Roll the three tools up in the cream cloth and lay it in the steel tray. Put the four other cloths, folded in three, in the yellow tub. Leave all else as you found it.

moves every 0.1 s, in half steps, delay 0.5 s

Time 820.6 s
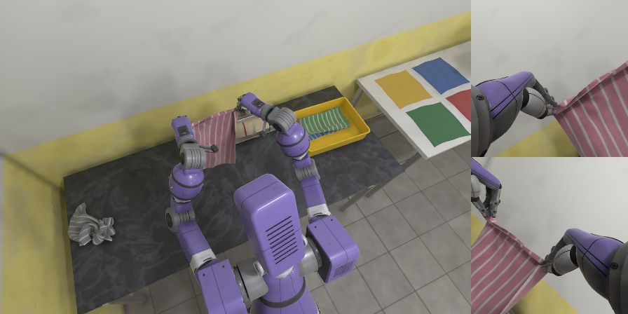C561 R503706418455579543443438554000t515539625i522548625m503547625r487547621e576745365 L449706396477579557529561427000t516460625i524447626m504451625r487453622e447747318

B495475500
B496477500
B496478500
B496481500
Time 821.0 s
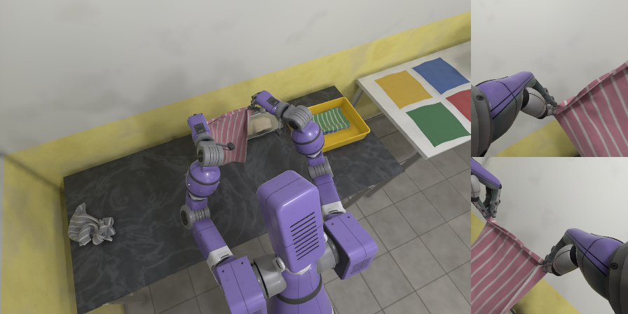C561 R516706420455579543443438554000t515539625i522548625m503547625r487547621e589745368 L463706399477579557529561427000t516460625i524447626m504451625r487453622e461747320

B496483500
B496484500
B497487500
B498489500
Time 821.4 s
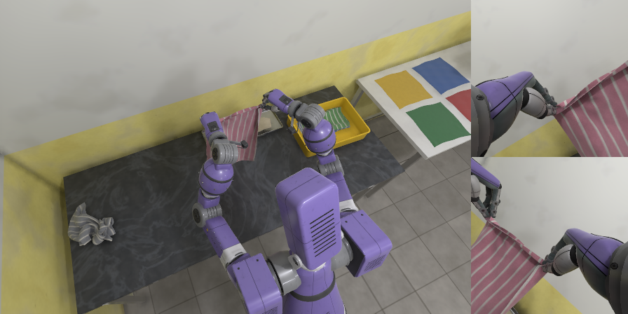C561 R527706422455579543443438554000t515539625i522548625m503547625r487547621e599745369 L473706400477579557529561427000t516460625i524447626m504451625r487453622e471747322

B499491500
B499493500
B499496500
hold
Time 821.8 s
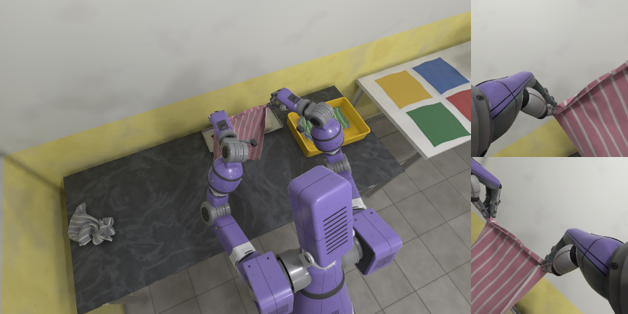C561 R534706423455579543443438554000t515539625i522548625m503547625r487547621e606745370 L481706401477579557529562427000t516460625i524447626m504451625r487453622e478747323

hold
hold
hold
hold
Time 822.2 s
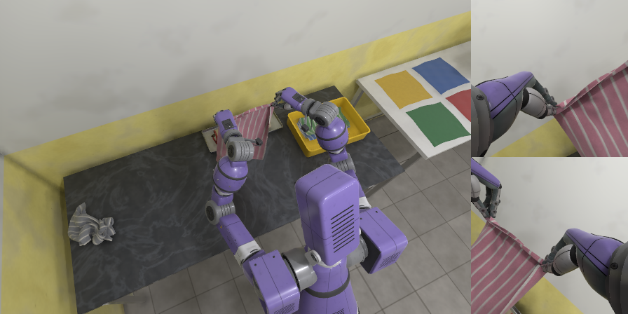C561 R538706424455579543443438554000t515539625i522548625m503547625r487547621e609745371 L484706402477579557529561427000t516460625i524447626m504451625r487453622e481747324

hold
hold
hold
R500500500
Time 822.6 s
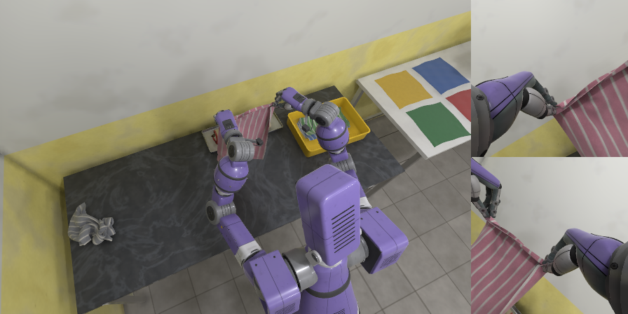C561 R538706424456579543443438554000t515539625i522548625m503547625r487547621e609745371 L484706402477579557529561427000t516460625i524447626m504451625r487453622e481747324

hold
hold
L500500500
hold
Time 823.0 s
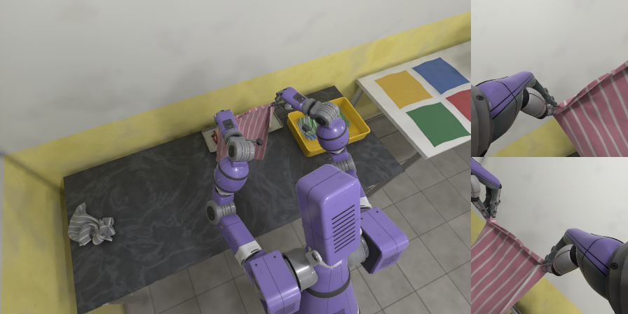C561 R538706424455579543443438554000t515539625i522548625m503547625r487547621e609745371 L484706402477579557529561427000t516460625i524447626m504451625r487453622e481747324

hold
R495502513 L495502513
R488506528 L490506528
R481512542 L486512544
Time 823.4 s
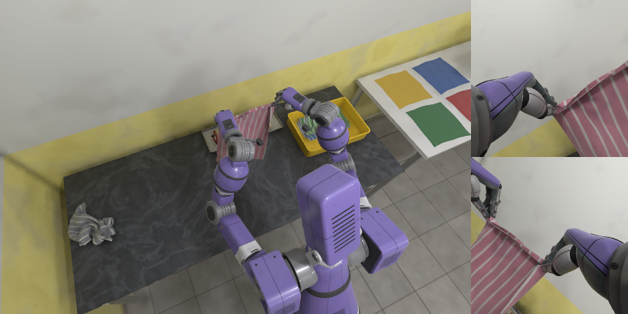C561 R538706424455579543443438554000t515539625i522548625m503547625r487547621e609745371 L484706402477579557529561427000t516460625i524447626m504451625r487453622e481747324

R477518553 L482518555e499488502
R473526558499498497500 L480524561498500499500e490484499
R471532562 L478530562e497488501
R471540562 L476540561e507498505
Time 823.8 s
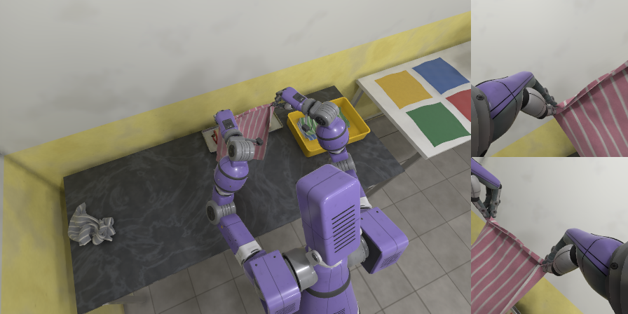C561 R537706425455579543443438554000t515539625i522548625m503547625r487547621e608745371 L484706404477579557529561427000t516460625i524447626m504451625r487453622e481746324

R475542559500500500500 L478542560500500500500e503494503
R477552553497500497500 L480552556498500499500e497494501
R479556546497500497500 L481556548497500497500e501498503
R488560528497500497500 L487562529497500497500
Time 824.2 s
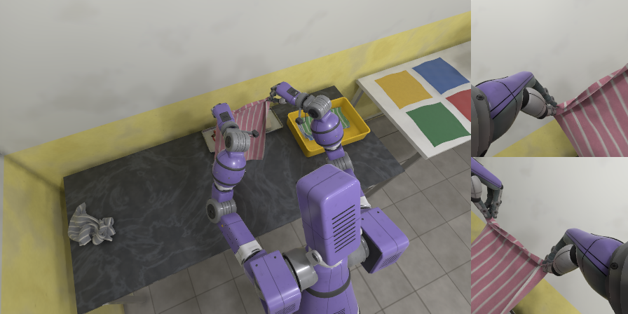C561 R532711437456580541442440554000t515539625i522548625m503547625r487547621e604742371 L480711416477580556530560426000t516460625i524447626m504451625r487453622e481744325

R497568509498500495500 L496570511494500498500
R507568487496500494500 L507570487492500497500
R513562469494500494500 L514562467493500495500e497554480
R518556455494498494500 L519556454493500495500
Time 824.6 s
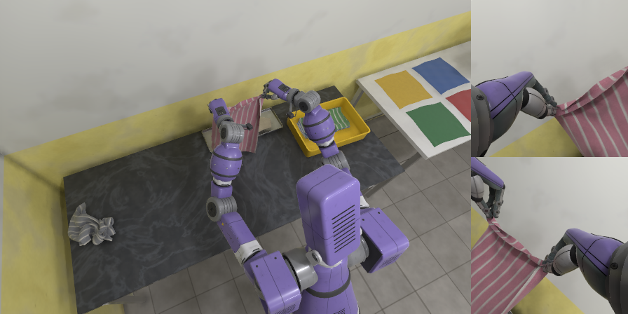C561 R527721449457581540440442555000t515539625i522548625m503547625r487547621e599741371 L476721428477581554530559425000t516460625i524448626m504451625r487453622e482742326

R521552448494496494500 L520552450491500497500
R521550446494494494500 L521550448491500497500
R523548449494494494500 L521548448491500497500
R523550449494496494500 L521548446491500497500
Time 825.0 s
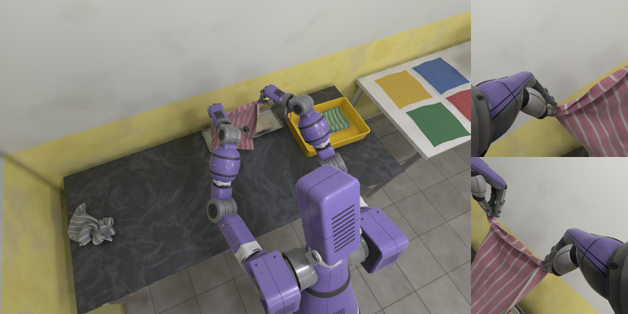C561 R527735449460584537438445557000t515539625i522548625m503547625r487547621e601749369 L476735428479584551532555422000t516461625i524448626m504451625r487453622e481751323

R521550448494496494500 L521548448491500497500
R521550446494496494500 L521552446491500497500
R521548448494496494500 L521550448491500497500
R523550449492498493500 L523550449491500497500
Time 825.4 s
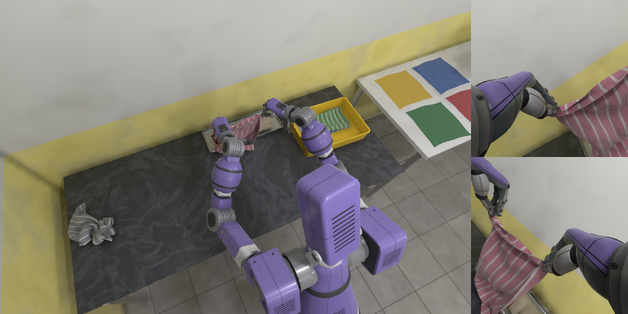C561 R531746438463587533434451557000t515539625i522548625m503547625r487547621e609760366 L480746417481587546533550420000t516461625i524448626m504451625r487453622e479762316

R523552447492496493500 L523550449491500495500
R521548448494496494500 L523550449493500495500
R521550448494496492500 L521552448491500497500
R521550448494498492500 L521550448491500497500e495526462
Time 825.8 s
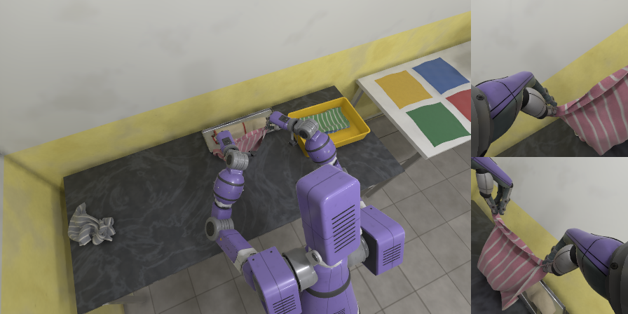C561 R536757427466590529431456557000t515539625i522548625m503547625r487547621e616769361 L484757406483590541534544417000t516461625i524448626m504451625r487453622e478771309

R521550448494498494500 L521550448491500497500
R523550449494496494500 L521550448492500497500
R522548451494496494500 L522548451492500497500
R521550448494496494500 L522550451491500497500
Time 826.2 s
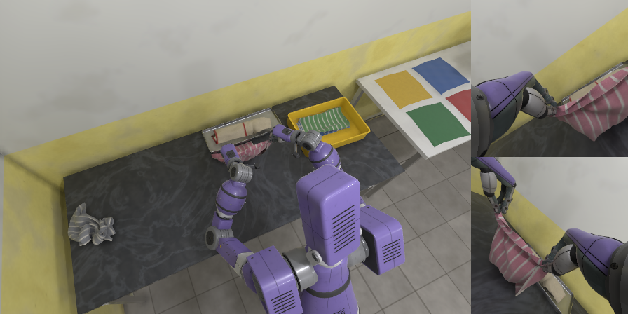C561 R541767415470592524428462557000t515540625i522548625m503547625r487547621e624776355 L489768394486592536535539415000t516461625i524448626m504451625r487453622e478778301

R521550448494496492500 L523552449491500497500
R521552448494496492500 L523552449491500497500
R521552448494496492500 L521550448491500497500
R521550448494496492500 L521550448491500497500
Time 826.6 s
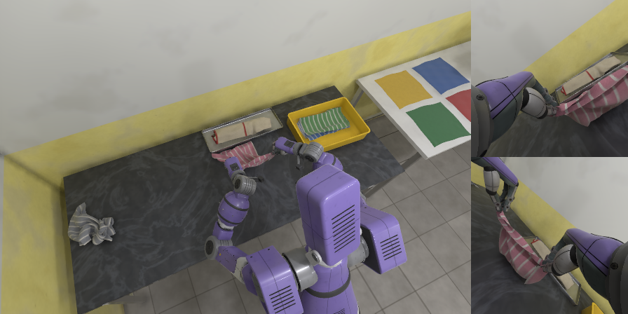C561 R545778404474595520425468557000t515540625i522548625m503547625r487547621e631782348 L494778383488594531536533413000t516461625i524448626m504451625r487453622e477784292

R521550448494494492500 L523552449491500497500e500514453
R520550450494494492500 L522550451491500497500
R521552448494496492500 L520550450491500495500
R521552446494496492500 L521552448491500495500
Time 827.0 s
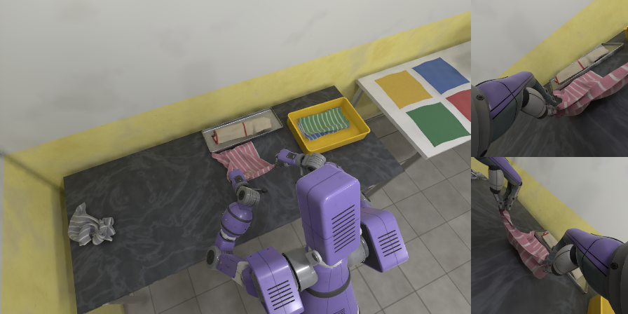C561 R550789392479597516422474556000t515540625i522548625m503547625r487547621e638786340 L498789372490596524536527411000t516461625i524448626m504451625r487453622e479790282

R523552447493496491500 L523552447491500497500
R522548451494496494500 L523550449491500497500
R520550450494496492500 L522550451489500496500
R521552446494496492500 L521550448489500496500
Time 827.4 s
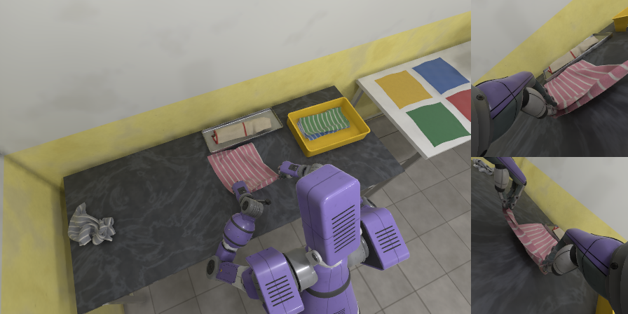C561 R554800381484598511418481554000t515540625i522548625m503547625r487547621e644788333 L503800360492598518537520409000t516461625i524448626m504451625r487453622e479793271

R521548448494496492500 L520548450491500497500
R519544454494496492500 L519544454492500497500e501498456
R516538461496496494500 L519538460492500497500e500496464
R511530468498498495500 L513530469494500498500e501498473
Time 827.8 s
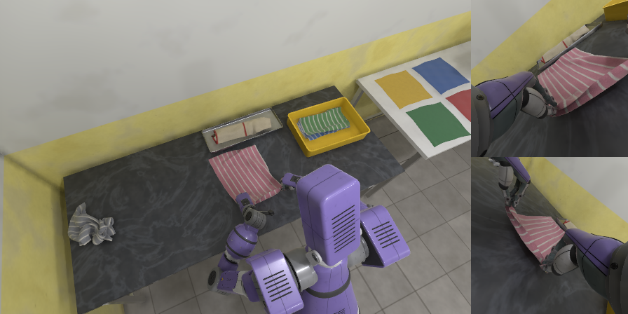C561 R559811370489599507416487553000t515540625i522548625m503547625r487547621e651789324 L508811349495599512537513408000t516461625i524448626m504451625r487453622e481795260

R508520477 L509522480496500499500
R504512489499500497500 L504512489
hold
hold
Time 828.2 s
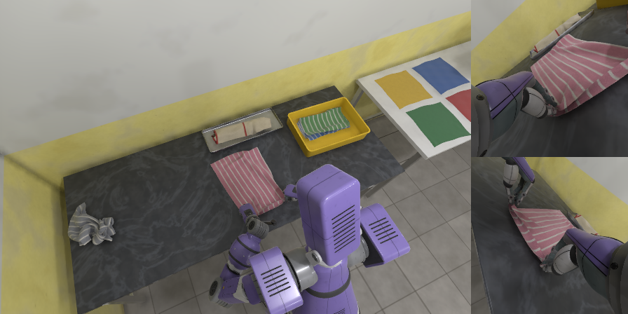C561 R563821359495600503414494551000t515540625i522548625m503547625r487547621e655788317 L512821338497600505537506407000t516461625i524448626m504451625r487453622e482795251

hold
hold
Lt501479492i496512495m501503498r500497500
Lt500496497i498498499m500491500r499489501
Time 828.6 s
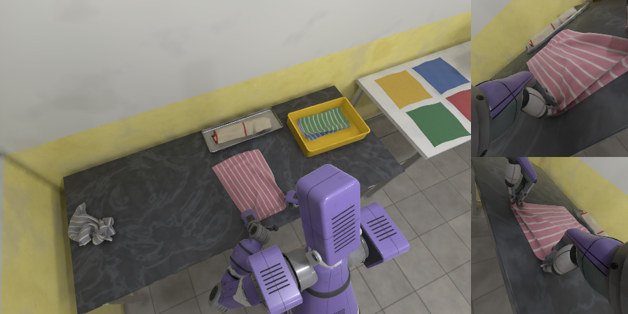C561 R565825355497600502414496550000t515540625i522548625m503547625r487547621e656789315 L514825334498600503538504407000t516461625i524448626m504451625r487453622e482795249

Lt499516500i499480501m500478502r499479501
Lt499524500i499477499m500476501r500477500
Lt499524500i499479499m500483500
Lt500512500i499491499m500491499r501490499
Lr501494499
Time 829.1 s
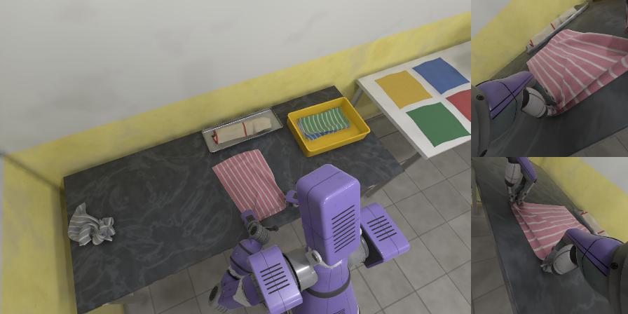C561 R565825355497600502414497550000t515540625i522548625m503547625r487547621e656789315 L514825334498600503538503407000t516460625i522446627m504448625r487449622e482795249

hold
Lt500499500r500498500
hold
hold
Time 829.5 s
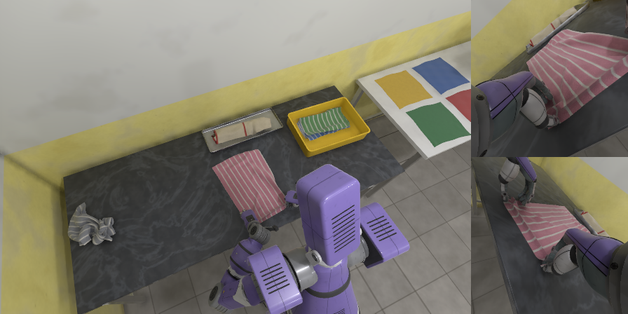C561 R565825355497600502414497550000t515540625i522548625m503547625r487547621e656789315 L513825334498600503538503407045t515484624i521422626m504424626r487426622e482795249

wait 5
R502502501500496500500 L500496500
R504500499500492500500 L500492500
R506498500500490500500 L499486502
R508498501500488500500 L499484504
R510498501498484499500m502493497 L499482504
R510498501498482499500 L499482504
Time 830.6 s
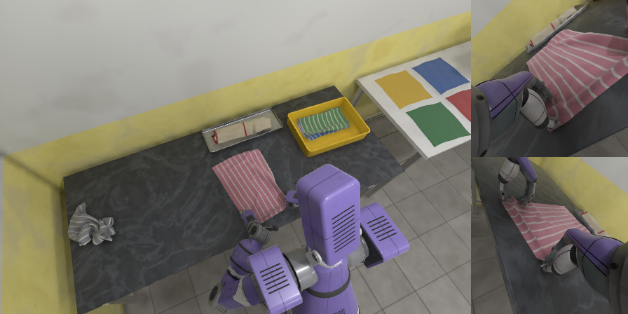C561 R565825355497600502413497550000t515540625i522548625m503547625r487547621e656788315 L513825334498600503538503407046t515484625i521422626m504423625r488422622e482795249

R510500501500484500500 L498482506501500498500
R511500500500484500500 L497484508501498498500
R511500500500482500500 L495486509
R510500501498484499500 L497486509500496500500
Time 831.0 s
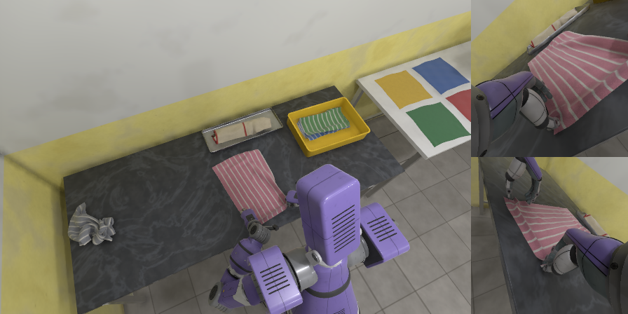C561 R566824355497600502410497543000t515540625i522548625m503547625r487547621e659785318 L513822335498600503538504407046t515484625i521422626m504422625r488422622e482795250

R512500502498484499500 L496486511
R512500502500484500500 L495486513500496500500
R512500502500482500500 L495488515500496500500
R513500500501482498500 L494488517500496500500
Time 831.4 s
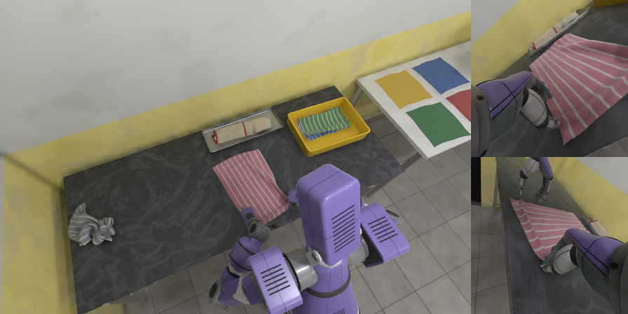C561 R569824355497600501405497531000t515540625i522548625m504547626r487547621e662781321 L513818336499600503538504408046t515484625i521422626m504422625r488422622e482795253

R512500502501484498500 L493488519500496500500
R512500502498484499500 L493490519
R512500502498484499500 L493490521500496500500
R512500502500484500500 L492490523
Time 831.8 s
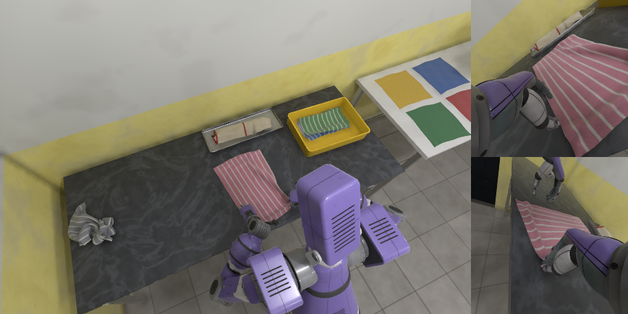C561 R571824355497600500402497519000t515540625i522548625m504547626r487547621e665777324 L512815338499600503541503409046t515484625i521422626m504422625r488422622e483796257

R513500500501484498500 L491492524499496502500
R513500500501482498500 L491494524500496500500
R512500502498484499500 L491494524500496500500
R510500501498488499500 L492496523
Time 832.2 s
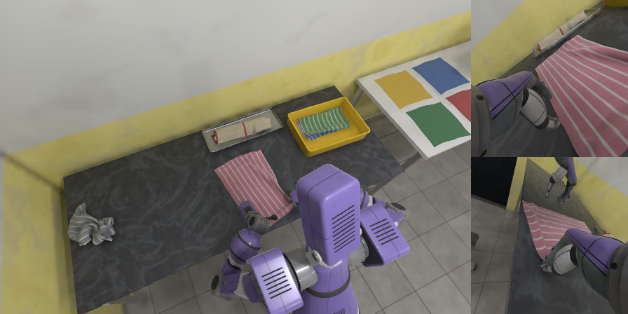C561 R574824356498600500400498506000t515540625i522548625m504547626r487547621e666773327 L511813342499600503543503410046t515484625i521422626m504422625r488422622e484796262

R508500501501490498500 L496498518500498500500
R506500500501492498500 L496498511
hold
L499500502
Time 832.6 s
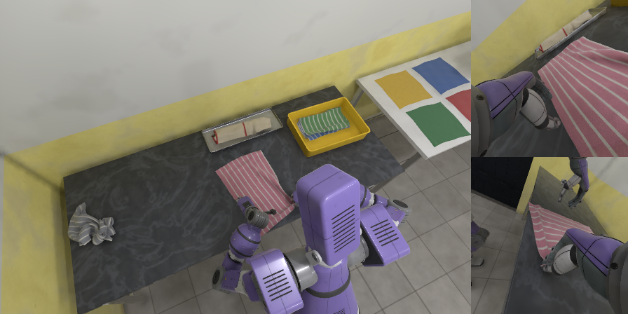C561 R576824356499600500400499494000t515540625i522548625m504547626r487547621e667771329 L509811348499600503546503411046t515483625i521422626m504422625r488422622e485797267

hold
hold
Rm501493496
Rt502515494i498495498m501500498r500506501
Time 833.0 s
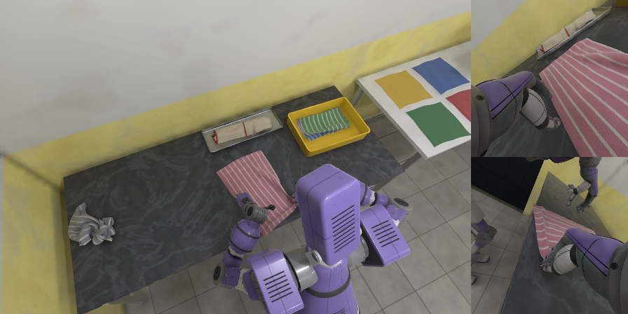C561 R578824356500600500401500487000t515540625i522548625m504547626r487547621e667770329 L508811351499600503547503412046t515483625i521422626m504422625r488422622e485797270

Rt501498498i500510501m500511499r500511501
Rt500486499i499519500m500516500r499518501
Rt500482500i499519499m500519500r501513500
Rt500485501i499517499m501516500r501508499
Rt500494501m501512500r501506499
Rt500499500
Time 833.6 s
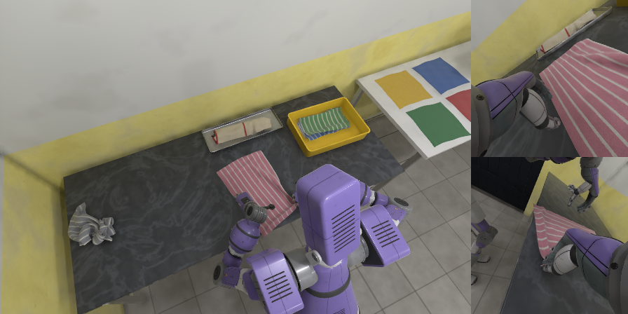C561 R578824356500600500401500487000t515541624i522551626m504551625r487553622e667770329 L508811351499600503547503412046t515484625i521422626m504422625r488422622e485797270

Rm500504500
Ri500498500m500501500
Ri500497500m500499500
Ri500497500
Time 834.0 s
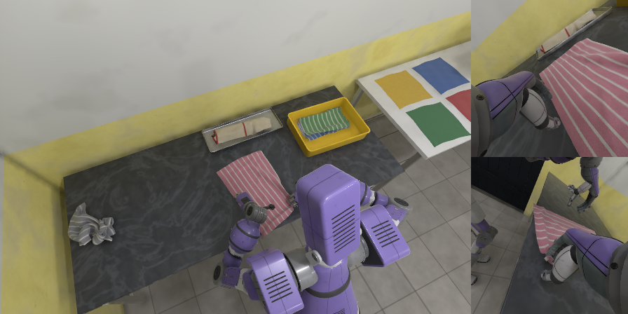C561 R578824356500600500401500487034t515523624i521573625m504572625r488567622e667770329 L508811351499600503547503412046t515483625i521422626m504422625r488422622e485797270

Ri500497500m500498501
Rm500497501
Ri500498500
Rm499497500
hold
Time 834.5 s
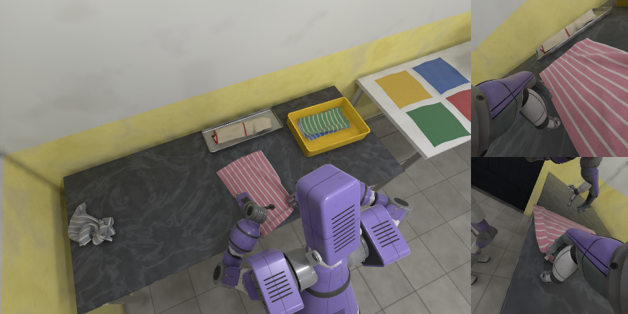C561 R578824356500600500401500487033t515524624i521572625m504574625r488569621e667770329 L508811351499600503547503412046t515483625i521422626m504422625r488422622e485797270

hold
hold
hold
hold
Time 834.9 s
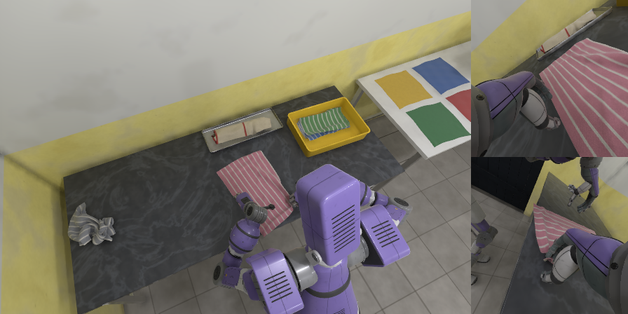C561 R578824356500600500401500487030t515524624i521569625m504570626r488570621e667770329 L508811351499600503547503412046t515484625i521422626m504422625r488422622e485797270

R500484500500504500500t500498500i500502500m501502500r500502500
R499468502500508500500t500493500i500508500m501508500r500508500
R499460504500516500500t500492500m500508500r500508500
R499460504500522500500
R496466505502526501500
R494478506501528503500
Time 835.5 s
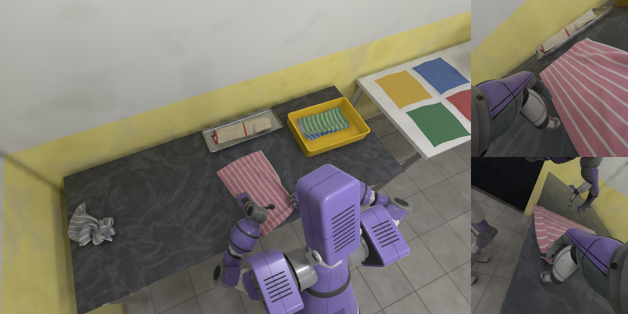C561 R578823356500600500401500489030t515524624i521569625m504570625r488570621e668770330 L508811351499600503547503412046t515484625i521422626m504422625r488422622e485797270

R493486508499528502500
R492488510500530500500
R489488513500530500500
R487488512501530503500
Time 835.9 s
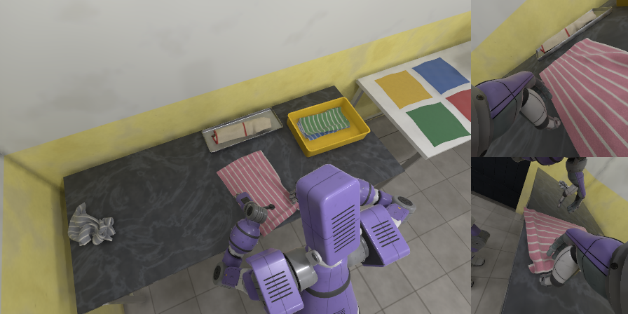C561 R578815357500600500400500503046t515516624i521577625m504577625r488578621e670767330 L508811351499600503547503412046t515483625i521422626m504422625r488422622e485797270

R486490514501530503500
R485492514500530500500
R481492517500530500500
R481494517502528501500
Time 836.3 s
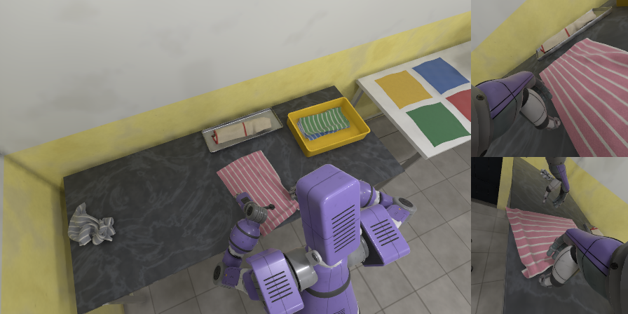C561 R576812359499600500403499525046t515516624i521577625m504578625r488578621e669769328 L508811351499600503547503412046t515484625i521422626m504422625r488422622e485797270

R481494519502530501500
R478494520502530501500
R476496521500528500500
R473496522500528500500
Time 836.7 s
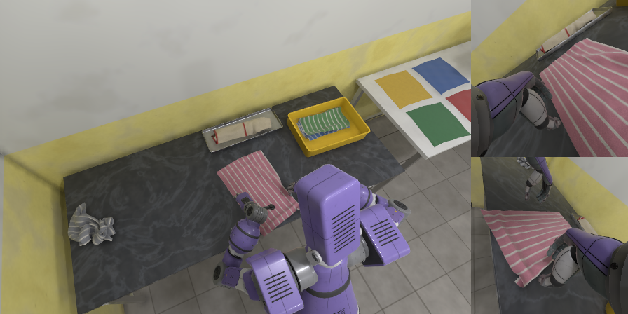C561 R572810362498600501411498546046t515516624i521577625m504578625r488578621e665775328 L508811351499600503547503412046t515483625i521422626m504422625r488422622e485797270

R473498522502530501500
R472498524502530501500
R473500522500526500500
R476500521500522500500
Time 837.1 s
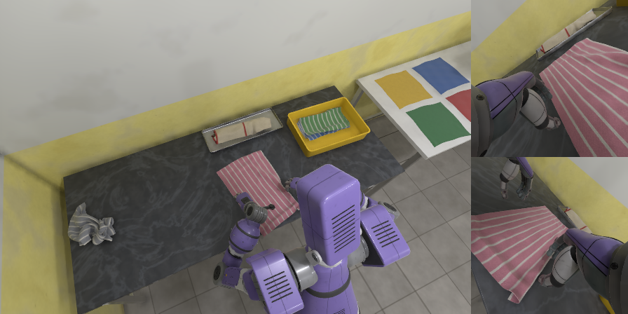C561 R568809367498600502424498564046t515516624i521577625m504578625r488578621e656782329 L508811351499600503547503412046t515483625i521422626m504422625r488422622e485797270

R481500517502518501500
R487498512502512501500
hold
R497500501
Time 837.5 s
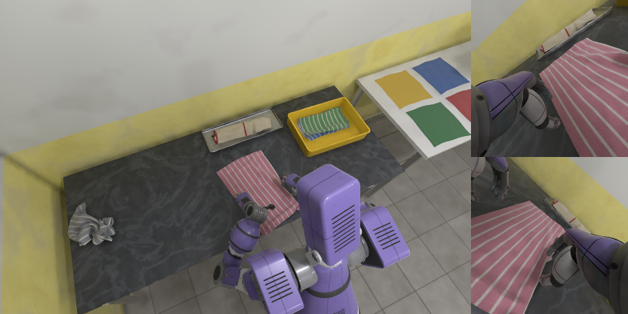C561 R562808372498600502439497579046t515516624i521577625m504578625r488578621e645789330 L508811351499600503547503412046t515483625i521422626m504422625r488422622e485797270

hold
hold
R493500513500502500500 L494500511500498500500
R486502527 L490500522e494494517
